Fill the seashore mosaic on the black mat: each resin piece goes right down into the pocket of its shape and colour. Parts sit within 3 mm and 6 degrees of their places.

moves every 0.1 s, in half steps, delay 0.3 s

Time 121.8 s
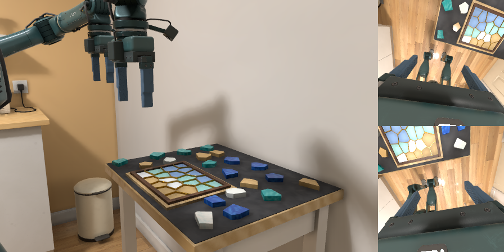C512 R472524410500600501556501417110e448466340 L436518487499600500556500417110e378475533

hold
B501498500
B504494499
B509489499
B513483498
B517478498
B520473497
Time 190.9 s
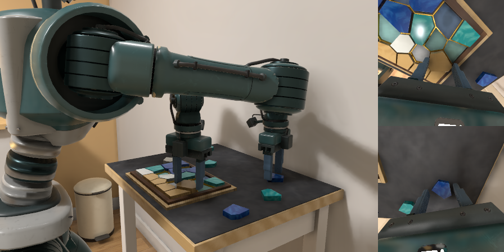C512 R560582459500600500562500578059e542515387 L500582436499600500582501442056e475507504

hold
R500500500500500500482 L500500500500500500510
L500500500500500500505
hold
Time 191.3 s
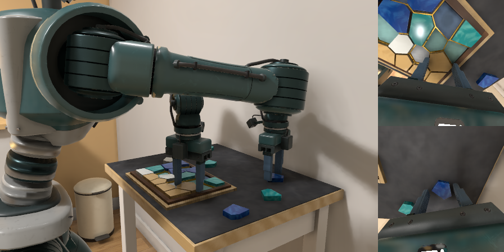C512 R560582459500600500562500578059e542515387 L500582436499600500582501442056e475507503

hold
hold
hold
R500488500 L500492500
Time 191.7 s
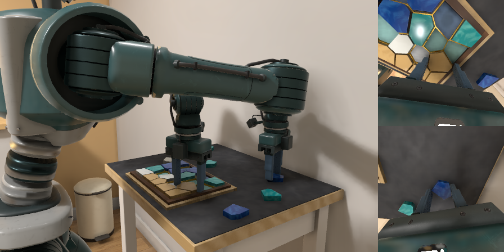C512 R560582459500600500562500578044e542515387 L500582436499600500582501442061e475507503

R500468500 L500478500
R500464500 L503472514
L507474538
L511482569500502500500
L516490593
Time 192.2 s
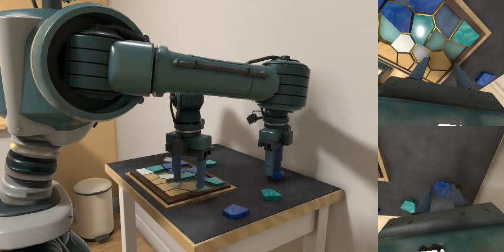C512 R560577459500600500562500578044e542513386 L501579437500600500582500442061e474505505

L519494607500502500500
L519496612500504500500
R486492503500494500500 L519498612
R461478509500482500500 L520498610502502501500
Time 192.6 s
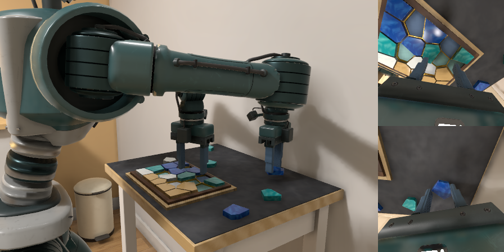C512 R560577459500600500562500578044e542513386 L504576456500600500581500441061e466502518

R433474516500470500500 L520498610502504501500
R405482522500460500500 L519500612
R390492527500454500500e496492521 L519502612500502500500
R387496525499452502500e493494533 L519502612500504500500
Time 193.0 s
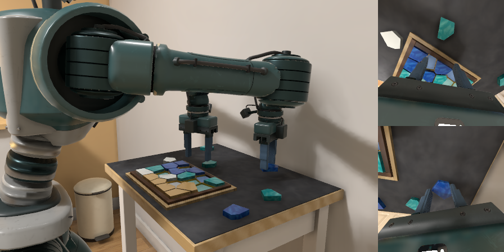C512 R552573461500600500552500586045e542511386 L508575480499600500579501439061e455502529

R387498525499450502500e491496537 L520502610
R388500526500450500500 L520504610503502499500
R388502526500452500500 L520504610503504499500
R387504525499452502500 L519504612
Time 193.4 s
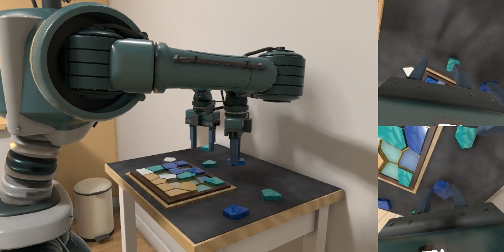C512 R527572466501600500518500598045e541510392 L513576505499600499578500437061e447503535

R399510521499458502500 L517510599500502500500
R421516516499466502500 L514516578500502500500
R449516510502478501500 L509514549
R478508505502490501500 L504506519
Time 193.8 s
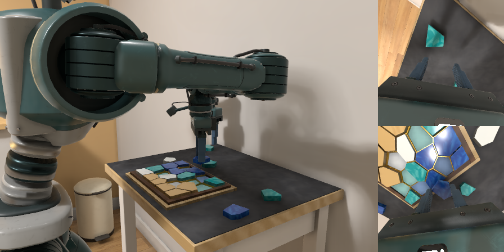C512 R504574472501600499482501598044e536511404 L517577529499600500577501436061e445505536

hold
R500500500
hold
R500504500 L500506500501500498495
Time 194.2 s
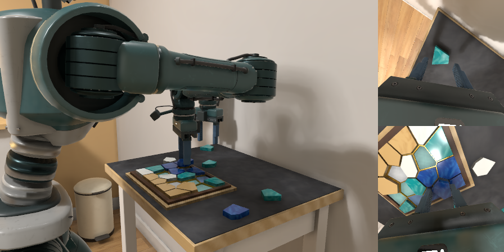C512 R497576473500600500472500596045e534512408 L518579535499600500576501435061e446506535

R501508498 L500518500
R501512498500502500500 L498526499
R500516500 L500524500
R500514500 L500516500
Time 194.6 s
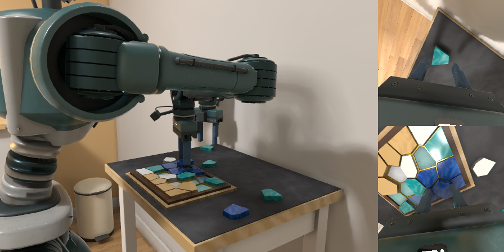C512 R497577473500600500472500596045e534513408 L518581535500600500576500435056e445507535

R500512500 L500508500
R500508500
L500500500
hold
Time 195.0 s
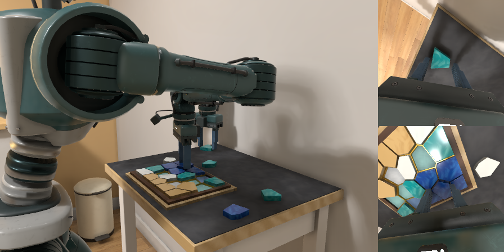C512 R497580473500600500473500596045e534514408 L518585535500600500576500435056e446509535

hold
R500500500500500500510 L500500500500500500483
R500500500500500500505
hold
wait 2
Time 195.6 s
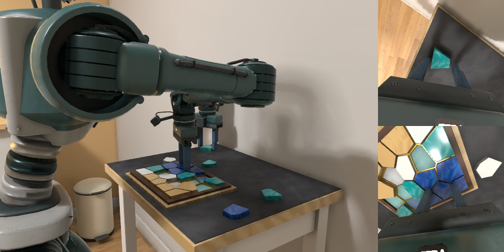C512 R497580473500600500473500596050e534515408 L518585535500600500576500435049e446509535

hold
R500494500 L500488500
R500484500 L500468500e501476503
R513476491500488500500 L499456487500490500500
R534476472500468500500 L498460463500468500500
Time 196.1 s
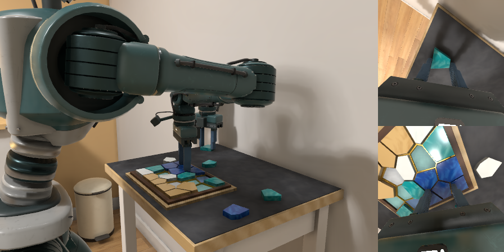C512 R497580473500600500473500596050e534514408 L518584535500600500576500435043e446509535

R559480452500446500500 L497470434500444500500
R581488433500426500500 L495484411500424500500
R593494424500414500500e532476402 L494494399497412501500
R596498421500410500500 L493496396497408501500
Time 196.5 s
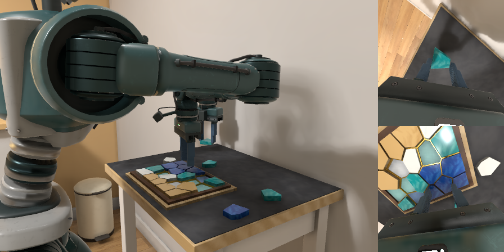C512 R502575469500600500457500590050e538511400 L518576529500600501586500449043e445503536

R596500421498410499500 L493496396500408500500
R596502421498410499500 L491498395500408500500
R596504421500410500500 L491498395498408499500
R596506421500410500500 L493500396498406499500
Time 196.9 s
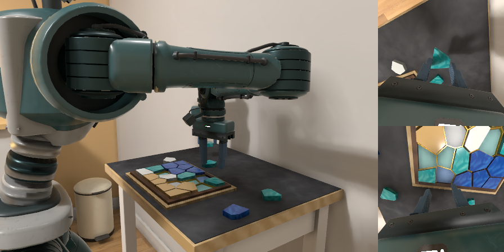C512 R522574452500600500412500547050e544507378 L516574507499600500599501512043e450500533

R586510429498418499500 L493502396500406500500
R569518444498434499500 L493502396500408500500
R544518464500456500500 L493502396498408499500
R520510484 L493502396497406501500
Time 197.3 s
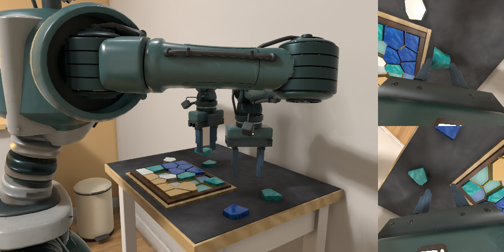C512 R543575435500600500402500482050e543507359 L514574484500600501568500573043e458499526

L493504396499406502500e550500440
L493506396500408500500e546496435
Re501500503 L494510406501418498500
L494516425500434500500
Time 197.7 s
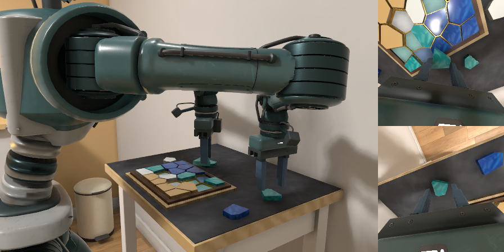C512 R551578429500600500410500457050e542507355 L512575461499600500505500600043e468500515

L497512453498456499500
L497510482498480499500
hold
hold
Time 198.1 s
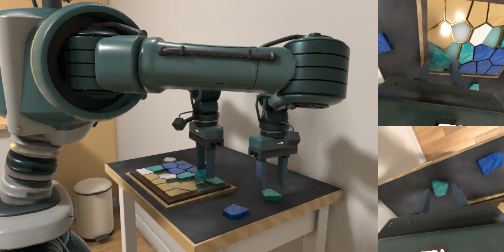C512 R551578429500600500410500457050e542507355 L511577443499600501451499587043e475500503

L500498500
hold
R500500500500498500505 L500500500
R500510500 L501506498
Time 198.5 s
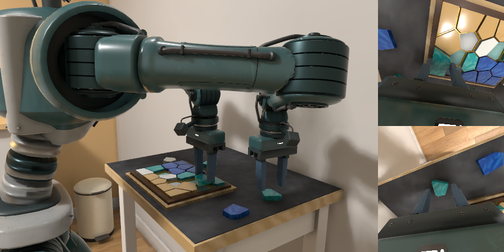C512 R551578429500600500410500457050e542507355 L511578441499600500447500585043e475500503

R499520502498500499500 L501514498499498502500
R499524502 L500518500
R500520500 L500518500500500500500
R500510500 L500514500
L500510500
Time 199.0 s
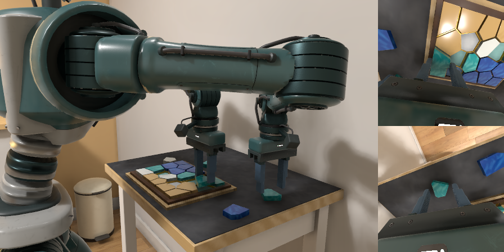C512 R550581429501600500410500456055e542508356 L511580441499600500447500585043e475502503

hold
hold
hold
R500500500500500500484 L500500500500500500510
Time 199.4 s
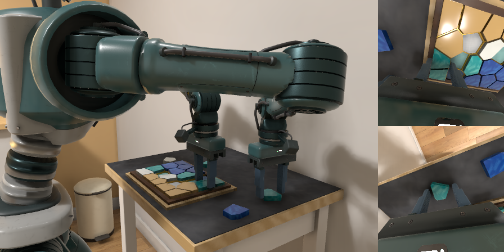C512 R551582429501600500410500456055e542509356 L511582441499600500447500585043e476503502

L500500500500500500505
hold
hold
hold
hold
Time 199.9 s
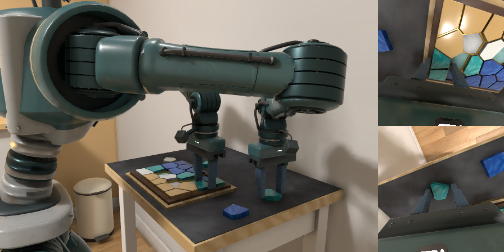C512 R551582429501600500410500456042e542509356 L511582441499600500447500585048e475503503

R500488500500500500496 L500492500
R500468500 L500478500
R498458489501488498500 L500470514500510500500
R493462467500468500500 L504472538500530500500
R478472460499446502500 L507480566500552500500
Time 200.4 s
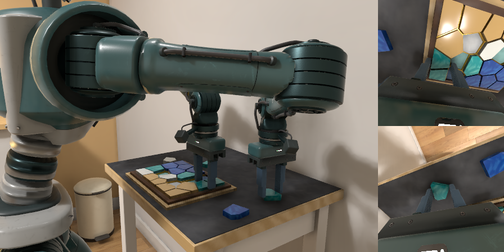C512 R551581429501600499410500456042e542508356 L511581441499600500447500585048e475502503

R456484469499426502500 L508488591500570500500
R429492495500416500500e498492492 L510494604500580500500
R410496526499416502500e509490530 L511498609500584500500
R399498550499422502500 L511502609500586500500
